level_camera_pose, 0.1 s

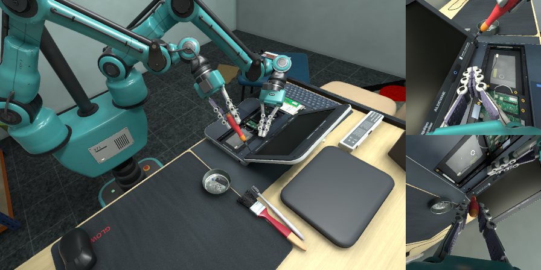R 41 473 516, 46 72 -52, 84 -54 0, 20. L 152 569 544, -34 57 -75, -91 0 42, 0. Camera 620, -8 71 70, 99 11 0
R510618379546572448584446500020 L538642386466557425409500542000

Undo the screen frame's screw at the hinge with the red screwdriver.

R511619379546572448584446500000 L538643386466557426409500542000
